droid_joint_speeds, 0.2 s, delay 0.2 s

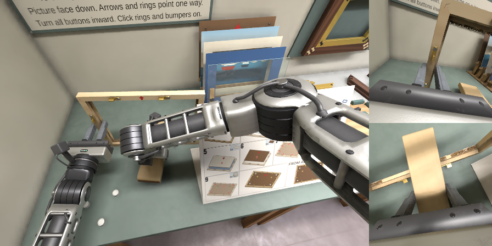R joints 75 -13 -113 79 -125 73 105, 389 132 39, 38 1 -92, 1 -100 0, 71. L joints -26 4 9 115 -3 1 11, 428 305 124, 99 11 1, 11 -99 0, 21. Torso joints 485. Base. Head 5 50. Camera 116 7 534, 64 6 -76, 9 -100 0

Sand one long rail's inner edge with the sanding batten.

[0.03, 0.35, 0.01, 0.36, -0.05, 0.04, 0.28, 0.44, 0.00, 0.00, 0.00, 0.00, 0.00, 0.00, 0.00, 1.00, 0.000, 0.000, 0.000, 0.00, 0.00, 0.00]
